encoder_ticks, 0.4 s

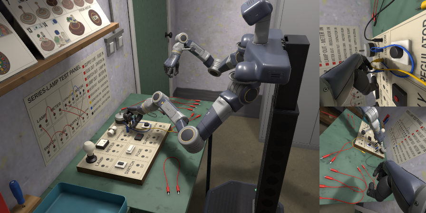R joints 43 62 -41 86 78 -103 -40, 505 -212 184, 1 -1 -100, 36 93 0, 10, tips 17 29 106, 18 65 108, 6 43 74, -10 40 67, -21 39 60. L joints 40 58 -80 89 11 -64 0, 640 211 77, 43 58 -69, -80 60 0, 10, tips 18 -29 106, 17 -65 108, 6 -44 75, -10 -40 68, -22 -41 58. Torso joints 575. Base. Camera 80 1294 874, 29 -82 -50, -95 -30 -5
2532,2756,1586,3027,2933,871,1589,10,17,29,106,18,65,108,6,43,74,-10,40,67,-21,39,60,2498,2708,1133,3059,2172,1324,2044,10,18,-29,106,17,-65,108,6,-44,75,-10,-40,68,-22,-41,58,575,0,0,2048

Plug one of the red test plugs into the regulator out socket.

2544,2823,1442,2996,3129,875,1402,10,17,28,106,17,65,108,6,43,74,-10,40,67,-21,39,60,2555,2754,1246,3125,2407,1214,2005,10,18,-30,107,17,-64,108,6,-44,75,-10,-40,67,-21,-40,59,576,0,0,2048
